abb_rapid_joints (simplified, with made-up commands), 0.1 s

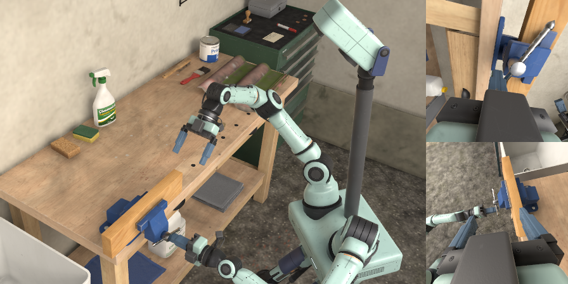R joints 31 28 87 68 -46 69 -9, 466 -79 287, 51 49 -71, 69 -72 -1, 94. L joints 48 87 89 101 40 -10 -57, 532 16 15, 71 -71 0, 1 0 100, 0. Torso joints 249. Camera 747 1140 1268, -23 -77 -59, -97 23 7
T_ROB_R: MoveAbsJ [31.3,28.4,87.0,67.6,-46.0,69.4,-8.6], v10, fine, tool0;
T_ROB_R: g_MoveTo 93.6;
T_ROB_L: MoveAbsJ [47.9,87.4,88.6,101.1,39.7,-9.9,-57.3], v10, fine, tool0;
T_ROB_L: g_MoveTo 0.0;
Set_torso [249.1];

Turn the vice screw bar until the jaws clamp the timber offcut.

T_ROB_R: MoveAbsJ [31.4,28.4,87.0,67.6,-46.0,69.4,-8.6], v10, fine, tool0;
T_ROB_L: MoveAbsJ [47.4,86.7,90.7,104.4,39.6,-13.4,-56.2], v200, fine, tool0;
T_ROB_L: g_MoveTo 0.3;
